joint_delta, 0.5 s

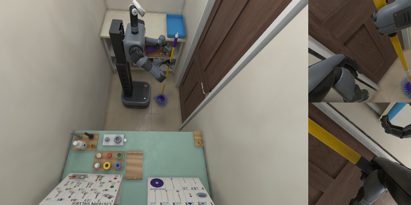R joints 52 24 -106 98 -40 -96 29, 486 17 879, 84 -54 -2, 54 84 -2, 32, tips 17 -10 123, 24 39 67, 6 39 66, -13 37 60. L joints -22 31 -16 136 15 -67 14, 414 229 828, 1 0 -100, -97 25 -1, 44, tips 17 -17 123, 26 -77 124, 6 -77 125, -15 -78 121. Torso joints 658. Base. Camera 212 -1066 2051, 4 44 -90, 100 4 6

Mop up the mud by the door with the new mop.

R490550496546479504515503t500500500i500503497m500503496r500502498 L499500500500499502500499t500500500i500500500m500500500r500500500 T501 B500500500
